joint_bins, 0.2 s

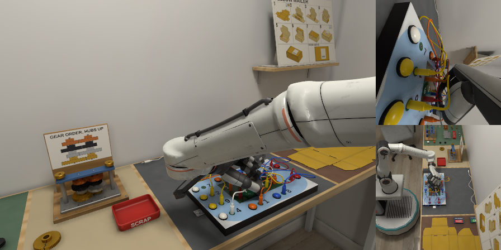R joints -14 6 115 -98 103 29, 490 -140 45, -46 -67 -58, 76 -63 13, 0, tips 22 56 153, 26 77 156, 9 64 89, -14 61 80, -31 59 72. Torso joints 296. Base. Camera 90 313 419, 84 -44 -31, -48 -88 -3

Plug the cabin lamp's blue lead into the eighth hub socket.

128 126 128 128 129 126 0 127 127 129 128 129 130 128 128 128 128 128 128 128 128 128 128 128 128 128
